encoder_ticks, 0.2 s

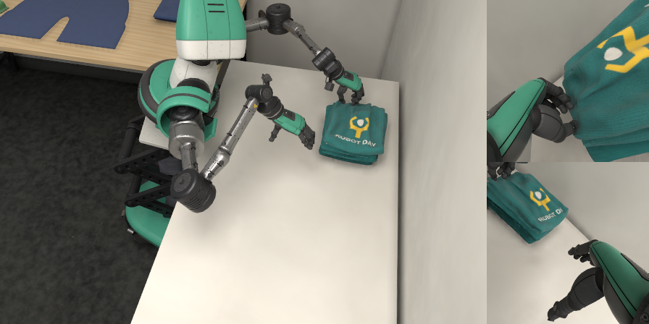R joints 116 83 -64 141 86 -91 57, 420 -232 170, 0 0 -100, 100 0 0, 96, tips 15 -12 123, 21 106 124, 4 106 125, -12 107 122, -28 101 104. L joints 110 30 -84 97 54 -86 63, 633 64 80, 5 13 -99, -100 1 -5, 20, tips 15 -29 124, 21 -64 125, 4 -65 125, -13 -65 121, -28 -67 109. Torso joints 118. Base. Camera 349 -1288 1268, -5 65 -75, 100 7 0
3372,2987,1318,3648,3029,1008,2698,96,15,-12,123,21,106,124,4,106,125,-12,107,122,-28,101,104,3299,2391,1088,3147,2659,1072,2768,20,15,-29,124,21,-64,125,4,-65,125,-13,-65,121,-28,-67,109,118,0,0,2048

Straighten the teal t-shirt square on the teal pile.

3372,2987,1318,3648,3029,1008,2698,96,15,-12,123,21,106,125,4,106,125,-12,107,122,-28,104,102,3297,2391,1087,3148,2656,1073,2769,21,15,-30,124,21,-65,125,4,-65,125,-13,-65,121,-28,-67,109,118,0,0,2048
